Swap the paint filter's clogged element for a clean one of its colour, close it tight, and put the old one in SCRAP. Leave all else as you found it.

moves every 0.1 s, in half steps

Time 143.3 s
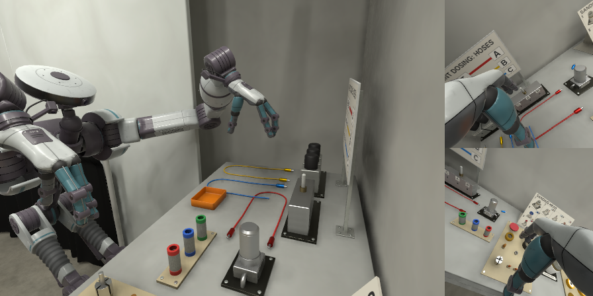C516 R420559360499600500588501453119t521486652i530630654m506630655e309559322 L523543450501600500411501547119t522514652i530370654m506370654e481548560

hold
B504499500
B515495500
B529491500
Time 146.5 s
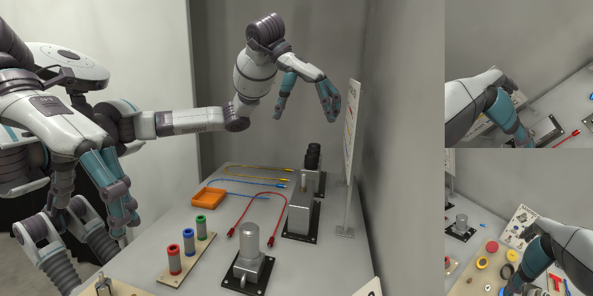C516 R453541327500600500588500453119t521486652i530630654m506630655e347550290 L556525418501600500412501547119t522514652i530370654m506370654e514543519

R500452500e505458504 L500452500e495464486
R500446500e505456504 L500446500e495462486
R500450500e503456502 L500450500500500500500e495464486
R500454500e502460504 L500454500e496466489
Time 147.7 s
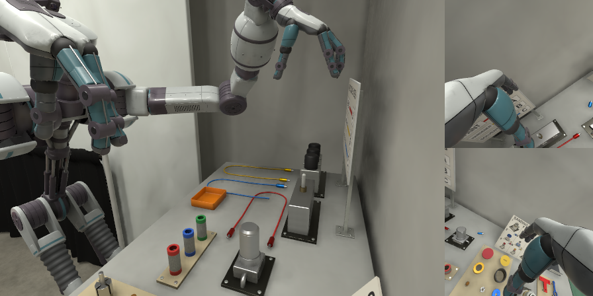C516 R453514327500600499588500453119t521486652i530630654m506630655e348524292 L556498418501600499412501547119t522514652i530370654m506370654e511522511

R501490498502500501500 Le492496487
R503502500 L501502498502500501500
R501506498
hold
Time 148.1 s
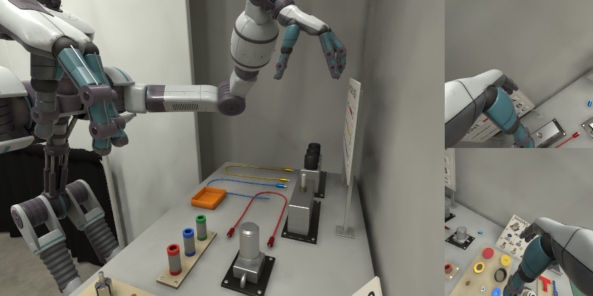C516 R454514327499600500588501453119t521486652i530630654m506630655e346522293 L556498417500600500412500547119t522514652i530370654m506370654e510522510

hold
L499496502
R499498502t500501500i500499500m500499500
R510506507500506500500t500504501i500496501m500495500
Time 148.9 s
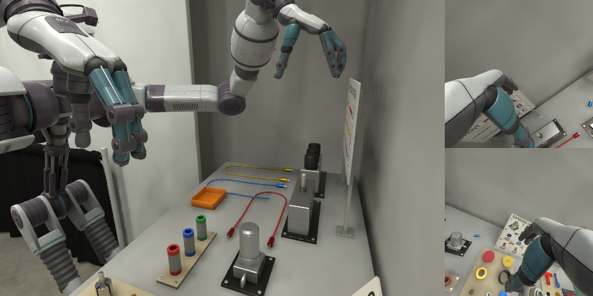C516 R462521333500600500580500440102t522497653i530620655m506620654e354521293 L556498417500600500412500547119t522514652i530370654m506370654e510522510

R571556552500530500500t500504500i500496500m500496500e576468509
R577564557500530500500i500501500m500499500e580458512
R577564557498530499500t500508501i500497500m500498500e584454517
R577564557498530499500t500501500i500498500e591456522
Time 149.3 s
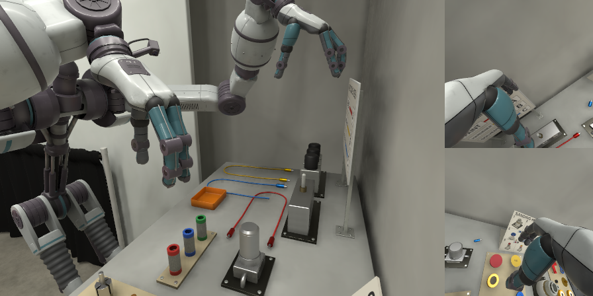C516 R477533344499600500565500424093t522503654i530617655m506617654e369513296 L556498417501600500412500547119t522514652i530370654m506370654e510522510

R577564557500530500500t500503500i500499500e591446528
R578562555500530500500t500497500i500499500e594438535
R577562554500530497500t500498500i500499500e595432543
R576568556498528499500e599448548
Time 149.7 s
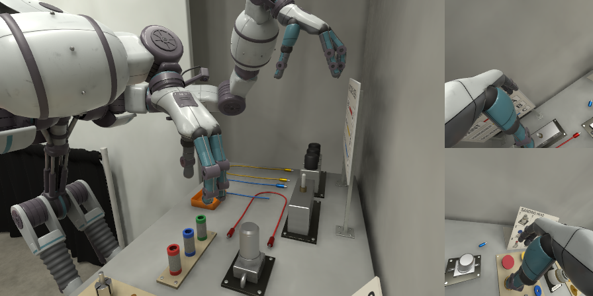C516 R492547355500600500548500412094t521501654i530615655m506616654e389502303 L556498417500600500412500547119t522514652i530370654m506370654e510522510

R577562554500528500500e602452558
R578560555501530498500e604456567
R576564556501530498500e604462574
R568562553498530499500e597468577
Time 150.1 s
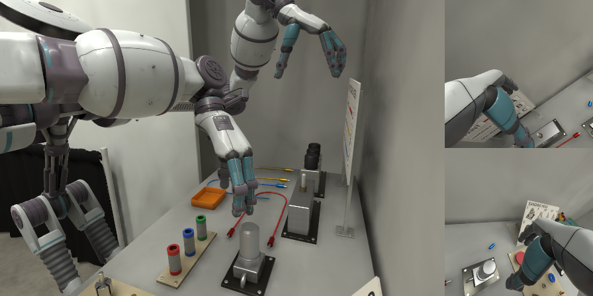C516 R507559366499600500529501404095t521501654i530615655m506616654e409493317 L556498417500600500412500547119t522514652i530370654m506370654e510522510

R560548544498528499500e584480572 Le500504497
R547536534498524499500e565480560
R532534524500520500500e550486550
R520510513500512497500e526478532
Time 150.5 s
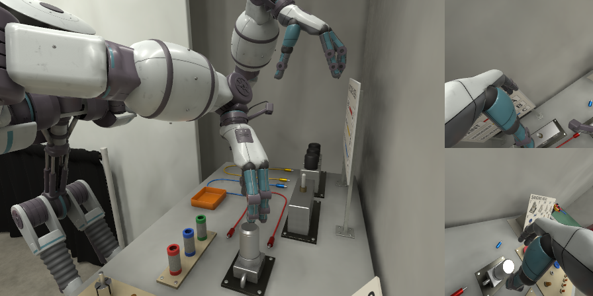C516 R516566372500600500513500401095t521501654i530615655m506616654e423489330 L557498417501600500412500547119t522514652i530370654m506370654e510523509

hold
hold
hold
hold
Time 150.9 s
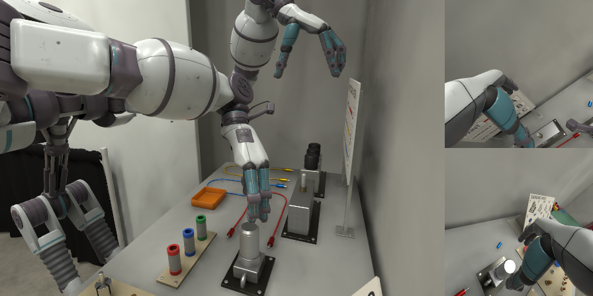C516 R516567373500600499512499401095t521501654i530615655m506616654e425487331 L556498417501600500412500547119t522514652i530370654m506370654e510522509

R498512499502510501500t500502500i500498500m500497500
R493526500502520501500t500505500i500495500m500495500e515498516
R488544499500532500500t500508500i500492500m500495500e524498525
R488552499500538500500t500503500i500496500m500495500e525502526
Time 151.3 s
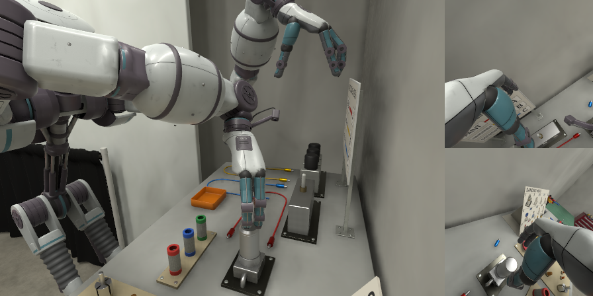C516 R514572373500600500496500400083t522507654i530609655m506611654e427487333 L556497417501600500412501547119t522514652i530370654m506370654e510522509

R490568500502542501500t500503500i500496500m500495500e533512532
R496564499500542500500t500501500i500499500m500499500e534510535
R498558499499542502500t500510500i500494500m500498500
R498550499499542502500t500501500i500499500
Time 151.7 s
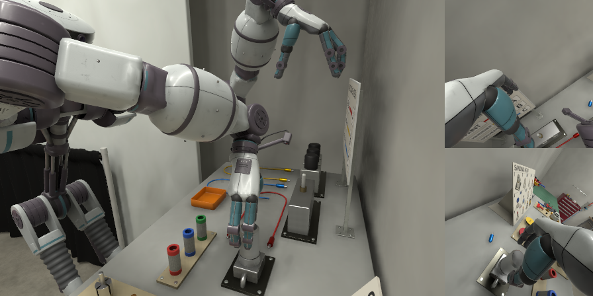C516 R513585372500600500468500405073t522512654i530605655m506607654e433491339 L556498417501600500412500547119t522514652i530370654m506370654e510522509

R500532500500542500500t500502500i500499500m500498500
R500522500500546500500t500497500i500502500m500499500
R500508500500570500500
R500506500502596501500e529528531
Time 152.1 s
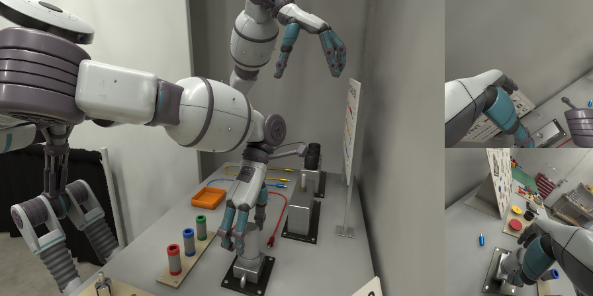C516 R513589372501600500432500426076t522510654i530606655m506606654e437498343 L556498417501600500412500547119t522514652i530370654m506370654e510522509

R502502501502612501500e526518532
R503500500500616503500
R501498498500618503500
R500500497502618501500
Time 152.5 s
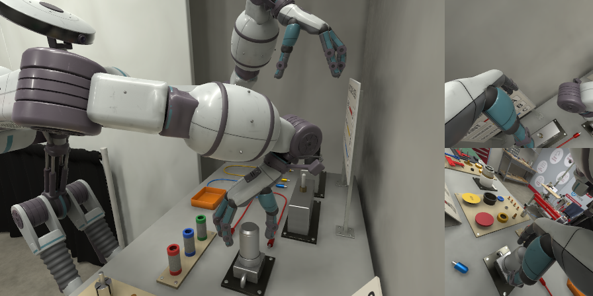C516 R513589373500600499400500498076t522510654i530606655m506606654e441504347 L557498418501600500412500547119t522514652i530370654m506370654e510522509

R500500497503616500500e474526461
R500500497503616500500
R500498497503616500500
R500498497503618500500
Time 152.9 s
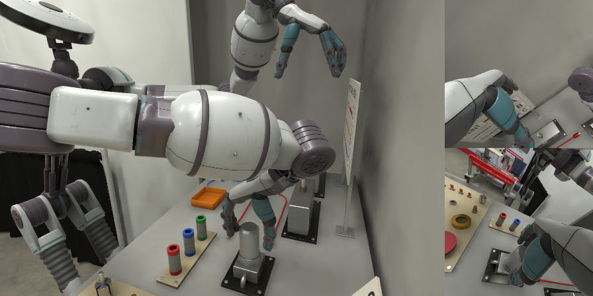C516 R513589373499600498429501570076t522510654i530606655m506606654e434508337 L556498417501600500412500547119t522514652i530370654m506370654e510522509

R500498497504618498500
R500496497504618498500
R498496499504616498500
R498496499504610495500
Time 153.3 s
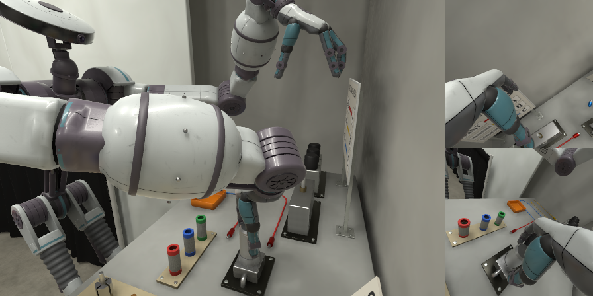C516 R513589372498600499502502600076t522510654i530606655m506606654e418506321 L556498417501600500412500547119t522514652i530370654m506370654e510522509

R497496500504572495500
R497496500504530495500
R502500501
hold
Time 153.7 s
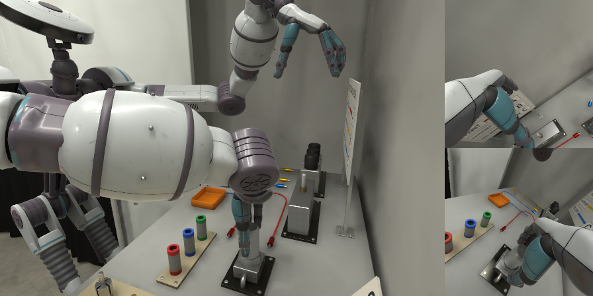C516 R513589373500600500524500597076t522510654i530606655m506606654e409503315 L556498417501600500412500547119t522514652i530370654m506370654e510522509

hold
hold
hold
R497498500
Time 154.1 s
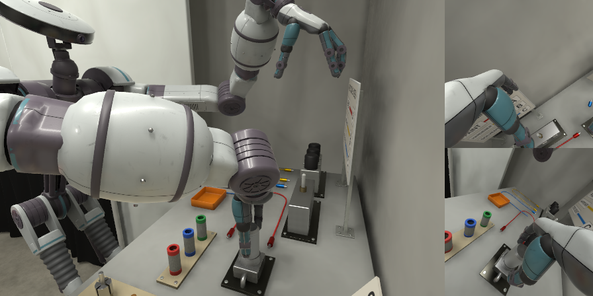C516 R513589372500600500524500597076t522510654i530606655m506606654e409503314 L556498417501600500412500547119t522514652i530370654m506370654e510522509

hold
hold
hold
R500504500t500502500i500498500m500496500
R500506500t500506500i500494500m500493500
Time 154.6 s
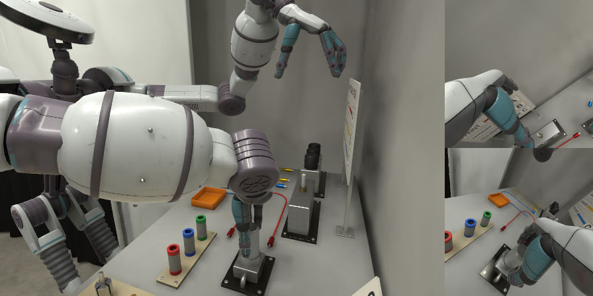C516 R513589372500600500524500597073t522511654i530605655m506604655e409503314 L556498417501600500412500547119t522514652i530370654m506370654e510522509

R500506500t500509500i500491500m500490500
R500504500t500510500i500490500m500490500
R500504500t500510500i500489500m500490500
Rt500509500i500489500m500490500
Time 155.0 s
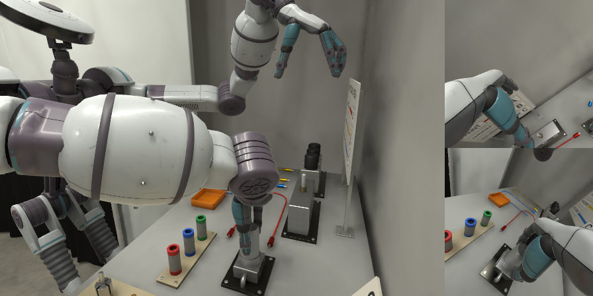C516 R513590373500600500523500597050t522523654i530594655m506592655e409504314 L556498417501600500412500547119t522514652i530370654m506370654e510522509

Rt500510500i500500499m500500499
Rt500510499i500502499m500502499
Rt500511500
Rt500500499i500499500
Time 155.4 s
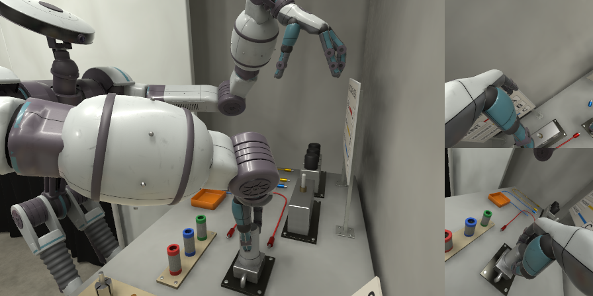C516 R513590372500600500524500597041t522533654i530596654m506593654e409504314 L556498417501600500412500547119t522514652i530370654m506370654e510522509

Rt500505498i500491499m500495499
R500500500t501514496i500485498m500491499
Rt502522494i500481497m500490498
hold
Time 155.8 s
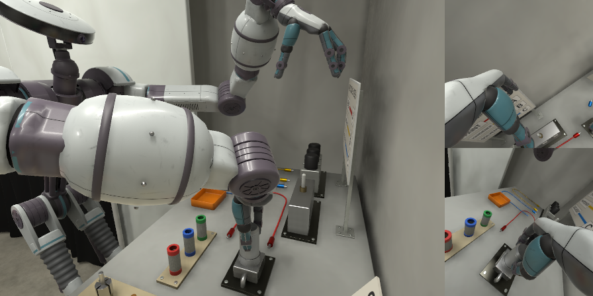C516 R513590373500600500523500597038t522533653i530592654m505590654e409504314 L556498418501600500412500547119t522514652i530370654m506370654e510522509

Rt502523494m501491498
hold
hold
Ri499482496
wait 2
R500500503500498500500
R500500507500494500500
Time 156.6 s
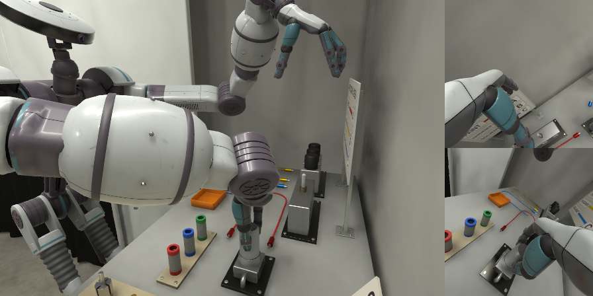C516 R513590373500600500523500597038t522533653i530592654m506590654e409504314 L556498417501600500412500547119t522514652i530370654m506370654e510522509

R500500507500486500500
R500500507500474500500
R501500506499442502500
R498500506499408502500
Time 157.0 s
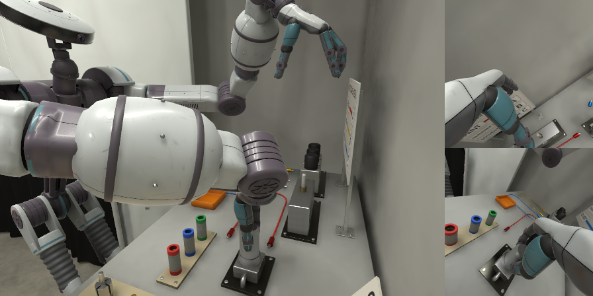C516 R513590373501600500505500600038t525532653i529592654m506589654e413507317 L556498417501600500412500547119t522514652i530370654m506370654e510522509

R498500506499388502500t497524493i500483497m501494498
R498502506499382502500
R495502506499382502500e589504588
R495502506498384503500e576494586
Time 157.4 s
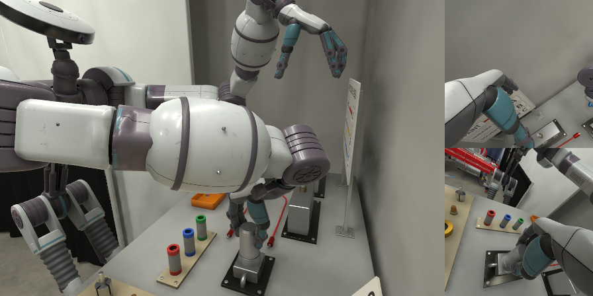C516 R514590373501600501434500575038t521531653i530590654m506589654e430511332 L557498417501600500412500547119t522514652i530370654m506370654e510522509

R496502505496384502500i500486497e565486578
R496502505496384502500
R495502504496384502500
R495502504496384502500
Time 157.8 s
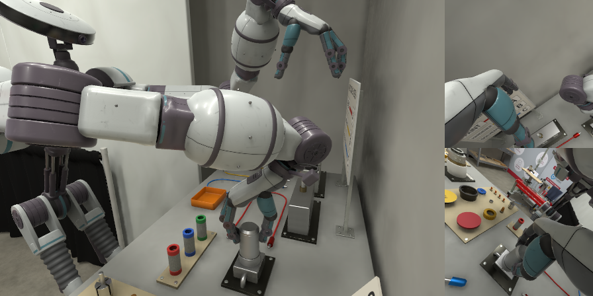C516 R514590373501600501400501506038t520530653i530589654m506588654e440508344 L557498418500600500412500547119t522514652i530370654m506370654e510522509

R495502504496384499500e509458519
R493502502496384499500t503527492i499488497
R493502500497384500500
R493502500497384500500
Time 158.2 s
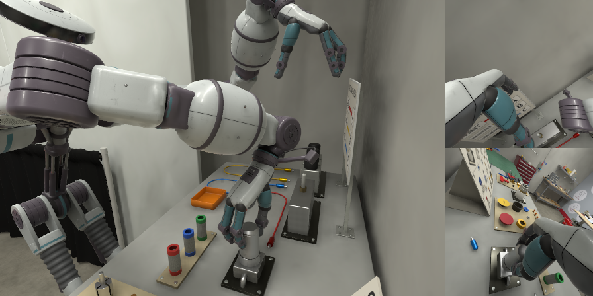C516 R514590374500600501425501434038t522530653i530589654m506588654e439499346 L556498418500600500412500547119t522514652i530370654m506370654e510522509

R494502498497384500500e465448467
R494502498497384500500
R494502495498386499500
R495502494498386499500e437458441
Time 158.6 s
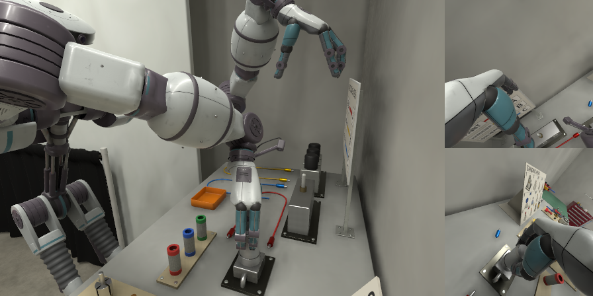C516 R514590374500600500495500400038t522530653i530590654m506588654e432490338 L556498418500600500412500547119t522514652i530370654m506370654e510522509

R495500494500386500500e427460434
R496502495500384500500e418470429
R498500493501384498500
R498500493502386497500
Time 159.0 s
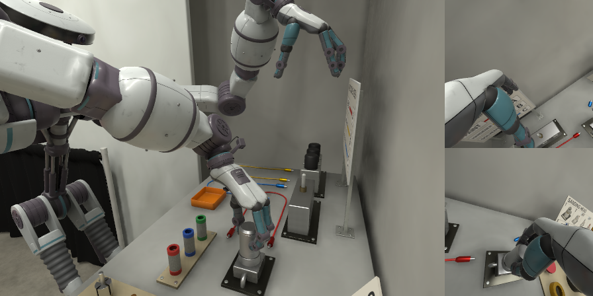C516 R513590374499600499567500426038t523530653i530590654m506588654e418484326 L556498418501600500412500547119t522514652i530370654m506370654e510522509

R499500494502390497500e411502432
R499500494501394498500
R501500496501410498500e445490467
R501500496504428498500e467476488
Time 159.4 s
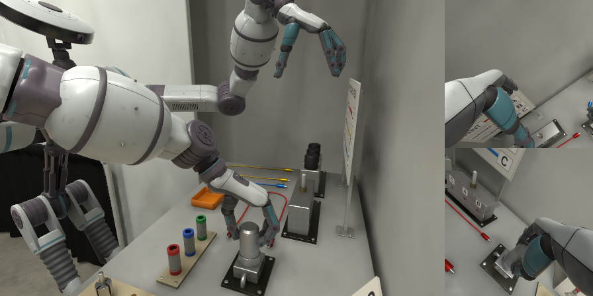C516 R513590374499600499599501487038t523531653i530590654m506589654e404483316 L556498417501600500412501547119t522514652i530370654m506370654e510522509

R502500497504442498500e485464504
R501500498503446500500
R504498498501458498500
hold
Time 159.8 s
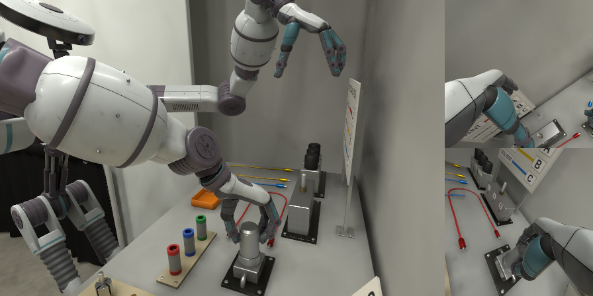C516 R513590374499600500597501524038t523531653i530591654m506589654e402477317 L556498417501600500412500547119t522514652i530370654m506370654e510522509

hold
R503500500
hold
Rt500518496i500490498m500495499
R502500501500502500500t500505499i500497500m500499500e500506497
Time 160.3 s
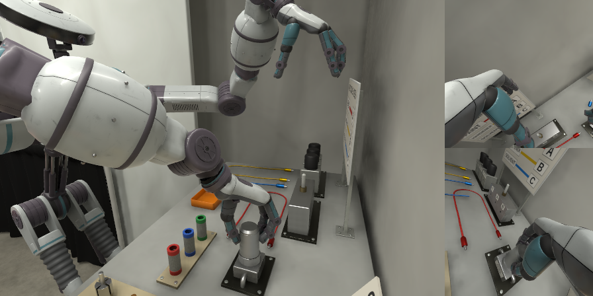C516 R513590374500600500597500526038t523531653i530591654m506589654e402478317 L556498417501600500412500547119t522514652i530370654m506370654e510522509

R503500502500504500500t500499500i500501500m500501500e496514492
R502500501500508500500e496522489
R500502503500518500500i500501500m500501500e493530485
R500500503500540500500t501500500i500501500m500501500e492556477
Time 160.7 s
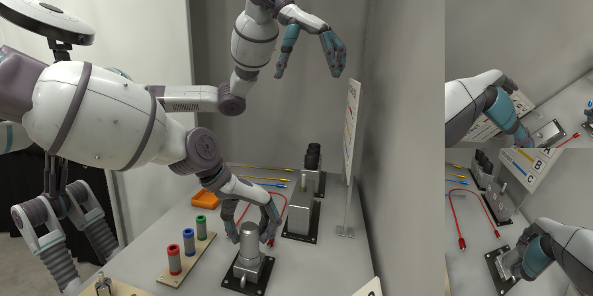C516 R513590374500600500598500520042t522528653i530592654m506590654e401481315 L556498417501600500412500547119t522514652i530370654m506370654e510522509

R500502503500560500500i500502500m500502500e496586472 Le499500502
R501502498500574500500t501500500e506580482
R503500500500588500500
R503500500498600499500i500499500
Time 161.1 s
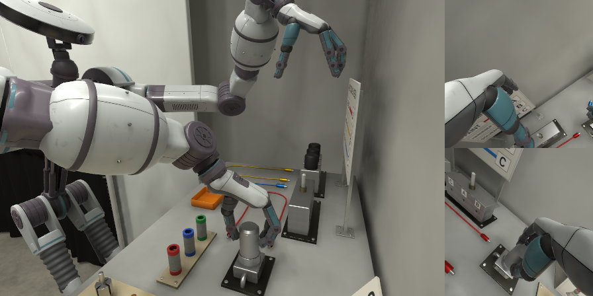C516 R513590373499600501596501472045t523527653i530594654m506592654e403495312 L556498417501600500412500547119t522514652i530370654m506370654e510522509

R504500505497610500500i500498500m500499500
R503502502497614500500i500497500e594508567
R503500502496616502500t500502499
R503502500498616503500i500498500
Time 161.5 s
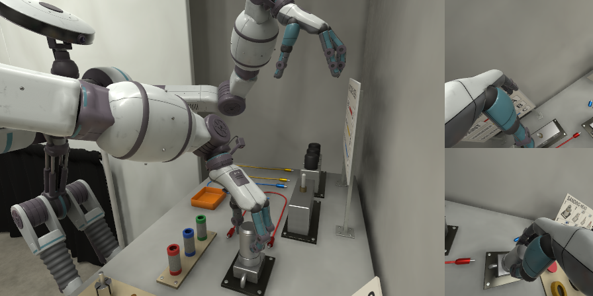C516 R513590374501600502550501413045t522526653i530591654m506591654e419497323 L556498418501600500412500547119t522514652i530370654m506370654e510522509

R502502501498616503500
R500502500498614503500e579502581
R500502500496614505500t502504500e573470589
R503496500498616503500e562482578
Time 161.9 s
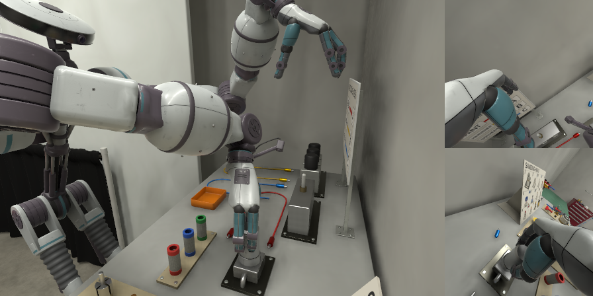C516 R513590374501600501474502404045t521525653i530590654m506591654e433498337 L556498417501600500412500547119t522514652i530370654m506370654e510522509

R501498498499616504500
R500500497499616504500t503505500e536518546
R499502494500616503500t502504499
R501498496500616503500
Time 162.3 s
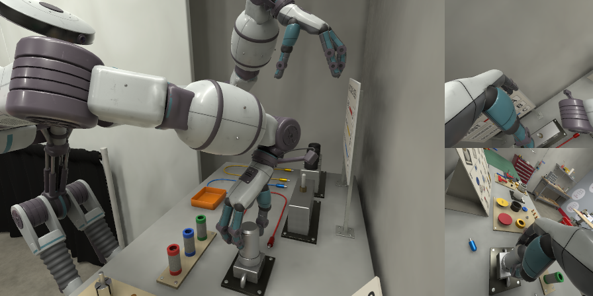C516 R514590374501600500413501451044t522526653i530590654m506591654e440501347 L557498417501600500412500547119t522514652i530370654m506370654e510522509

R498502496503616502500t502505499e500540493
R497500498502616501500
R498498496502616501500
R497500498503616502500t502506500
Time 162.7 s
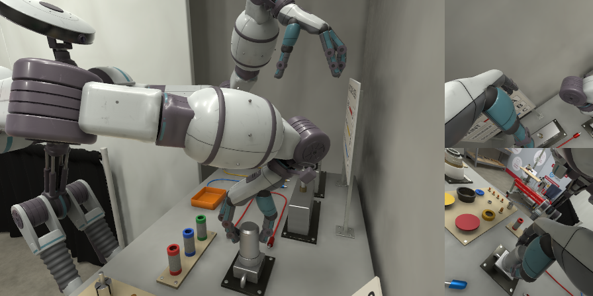C516 R513590374501600499404501528044t522526653i530590654m506591654e438508343 L557498417501600500412500547119t522514652i530370654m506370654e510522509

R497500498504616501500
R496500499503616500500t502506499
R496498499503616500500
R496498502504616498500
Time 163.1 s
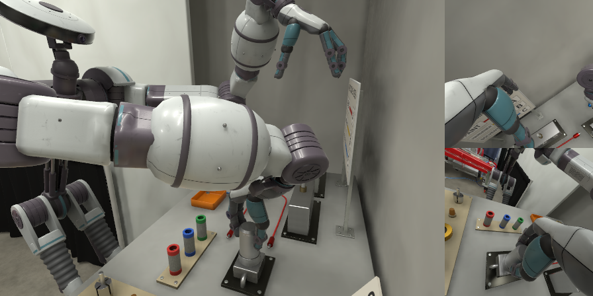C516 R513590373499600498452502588042t523528653i530591654m506591654e426510329 L556498417501600500412500547119t522514652i530370654m506370654e510522509

R496498502505616496500t502504499
R498496503505610496500
R499496502507576498500
hold
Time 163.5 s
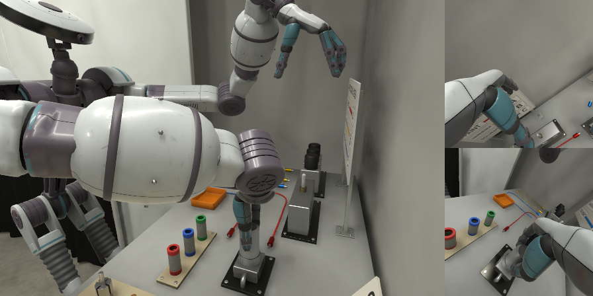C516 R513590373499600499520501598042t524529652i530591654m506591654e410506315 L556498417501600500412500547119t522514652i530370654m506370654e510522509

R500498503504508498500t501503500i499498499
hold
Rt500503500
Rt498499500i500502500m500498500
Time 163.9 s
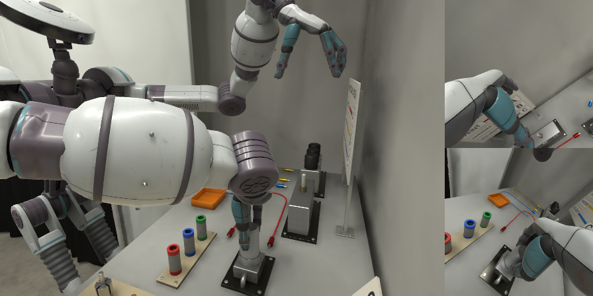C516 R513590374500600500524500597042t524528653i529590654m506591654e409506314 L557498417500600500412500547119t522514652i530370654m506370654e510522509

R502500501498498499500t498498500i500502501m500496500
Rt498498500m500496500
R502500501500496500500t499503500i500499500m499500500
R500500500500494500500t500514498i500493499m500499499
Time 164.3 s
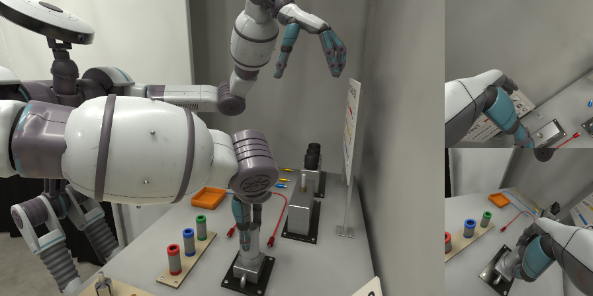C516 R513590374500600500522500597044t523526653i529592654m506588654e409506314 L556498417501600500412500547119t522514652i530370654m506370654e510522509

R498500499500490500500t501523495i500487497m500495498
R500500500500470500500t501525494i500486497m501493498
R502500501500434500500t501525494i500485497m501491498
R502502501499402502500t501523494
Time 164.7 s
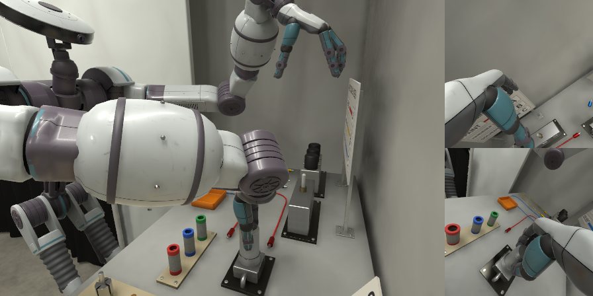C516 R513590373501600500501500600038t522531653i530589654m506589654e413509317 L556498417501600500412500547119t522514652i530370654m506370654e510522509

R503502502499386502500e598516582
R500502503497384500500
R500502503497384500500
R499502504496384502500
